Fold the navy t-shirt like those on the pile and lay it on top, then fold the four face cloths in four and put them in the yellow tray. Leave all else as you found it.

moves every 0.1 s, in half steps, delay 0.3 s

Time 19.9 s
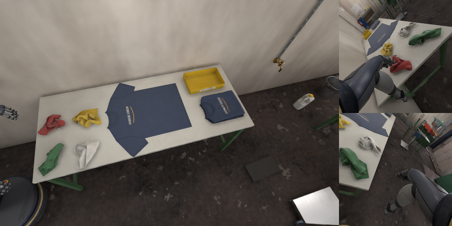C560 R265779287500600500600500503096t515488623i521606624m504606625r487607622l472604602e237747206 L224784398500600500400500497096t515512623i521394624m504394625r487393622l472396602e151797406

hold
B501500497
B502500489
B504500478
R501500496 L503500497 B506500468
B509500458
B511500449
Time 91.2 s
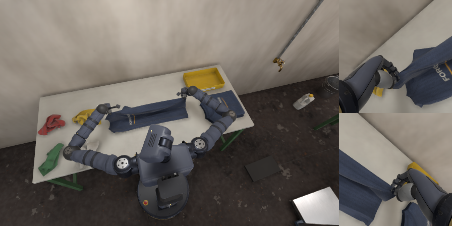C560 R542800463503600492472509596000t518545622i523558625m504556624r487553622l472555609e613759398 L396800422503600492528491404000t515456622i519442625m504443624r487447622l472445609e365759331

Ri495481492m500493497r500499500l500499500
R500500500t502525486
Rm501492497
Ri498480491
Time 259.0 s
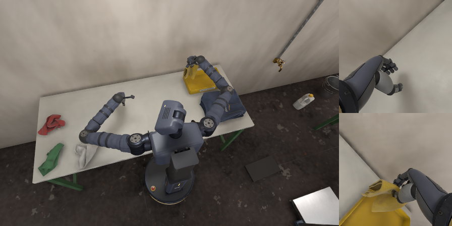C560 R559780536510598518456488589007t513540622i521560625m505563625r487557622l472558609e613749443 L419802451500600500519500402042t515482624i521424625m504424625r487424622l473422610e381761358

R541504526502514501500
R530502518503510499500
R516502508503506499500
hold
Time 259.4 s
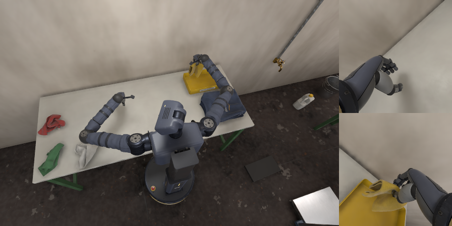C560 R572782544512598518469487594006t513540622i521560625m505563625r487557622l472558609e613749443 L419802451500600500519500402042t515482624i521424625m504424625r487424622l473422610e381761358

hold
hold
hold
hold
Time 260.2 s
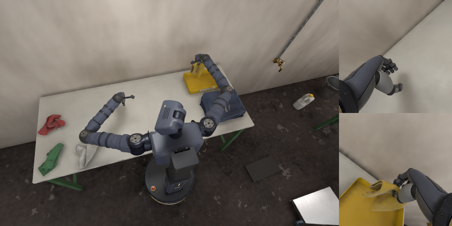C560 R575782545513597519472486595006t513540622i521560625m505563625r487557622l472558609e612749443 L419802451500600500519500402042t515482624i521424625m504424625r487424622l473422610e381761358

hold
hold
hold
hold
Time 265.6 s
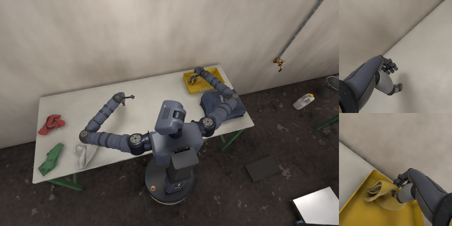C560 R574805535501596528474473593006t513540623i521560625m505562625r487557622l472558609e626759432 L419802451500600500519500402042t515482624i521424625m504424625r487424622l473422610e381762358

R493448480489518496500
R492450476489518496500
R492454471491516495500
R492458471491514495500
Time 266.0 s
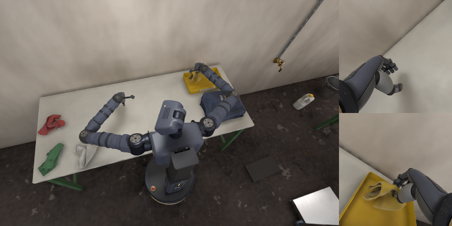C560 R573793532508598519485482597006t513540623i521559625m505561624r487557622l472558609e623753435 L419802451500600500519500402042t515482624i521424625m504424625r487424622l473422610e381761358

R495468474493510497500
R496480481494508498500
R500490489
hold
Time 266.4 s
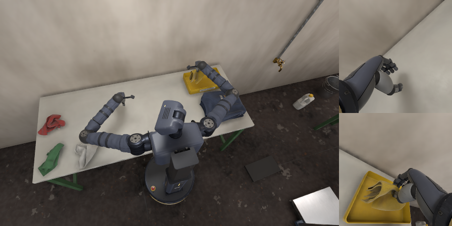C560 R572784526513599511496489599006t513540623i521559625m505561624r487557622l472558609e622749437 L419802451500600500519500402042t515482624i521424625m504424625r487424622l473422610e381761358

hold
hold
hold
hold
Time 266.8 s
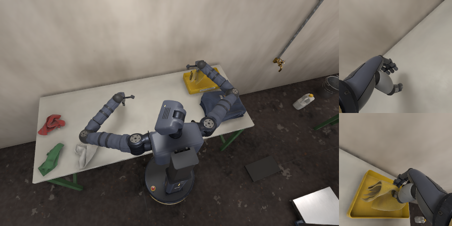C560 R572782524514599509498491600006t513540623i521559625m505561624r487557622l472558609e621748437 L419802451500600500519500402042t515482624i521424625m504424625r487424622l473422610e381761358

B507500500
B521500500
B531500500
B530500501
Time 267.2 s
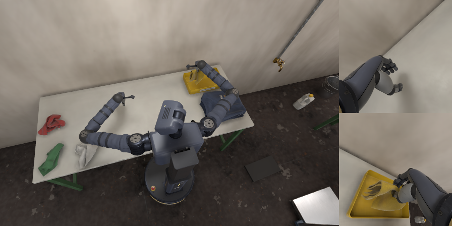C560 R572782524514599509498491600006t513540623i521559625m505561624r487557622l472558609e621748437 L419802451500600500519500402042t515482624i521424625m504424625r487424622l473422610e381761358

B519500501
hold
hold
hold
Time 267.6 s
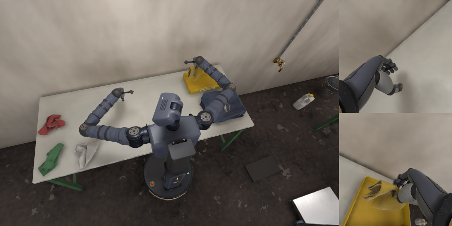C560 R568783537514599508498492600006t513540623i521559625m505561624r487557622l472558609e618748447 L415803464500600499519499402042t515481624i521424625m504424625r487424622l473422610e378761368

hold
hold
hold
hold
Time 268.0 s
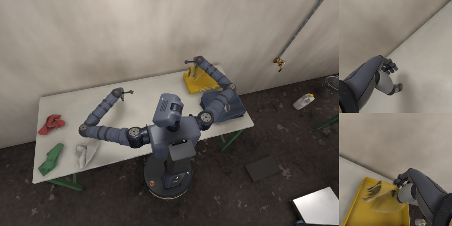C560 R569781534513599510498490600006t513540623i521559625m505561624r487557622l472558609e618748449 L415801461500600501519501402042t515482624i521424625m504424625r487424622l473422610e377761370

hold
hold
hold
hold
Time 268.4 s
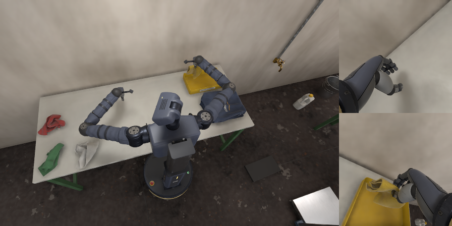C560 R568782536514599509498491600006t513540623i521559625m505561624r487557622l472558609e618748449 L415802463500600500519500402042t515482624i521424625m504424625r487424622l473422610e377762370

hold
hold
hold
hold
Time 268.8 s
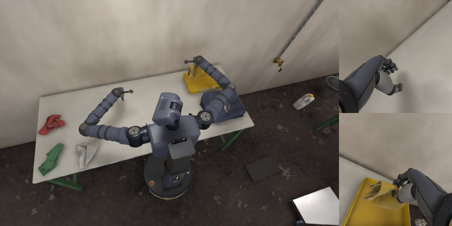C560 R568782536514599509498491600006t513540623i521559625m505561624r487557622l472558609e618748449 L415802463500600500519500402042t515482624i521424625m504424625r487424622l473422610e377761370

R494500500500504500500
R489500496500510500500
R479500492498516499500
R474498490497518501500
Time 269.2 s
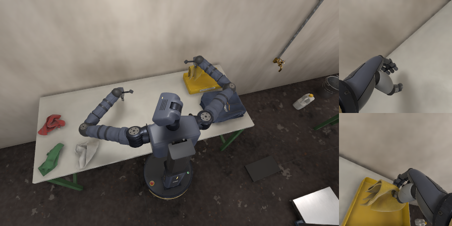C560 R568782536514599509499491600006t513540623i521559625m505561624r487557622l472558609e618748449 L415802463500600500519500402042t515482624i521424625m504424625r487424622l473422610e377761370

R472498489497522501500
R470500489497524501500
R470500489497526501500
R472500489498526499500
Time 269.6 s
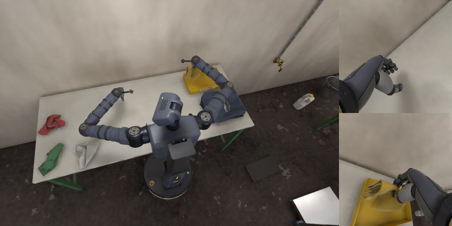C560 R563782534514599506511492599006t513540623i521559625m505561624r487557622l472558609e614747452 L415802463500600500519500402042t515482624i521424625m504424625r487424622l473422610e377761370

R471500491498526499500
R471500491497526501500
R472502489497526501500
R474502490497524501500
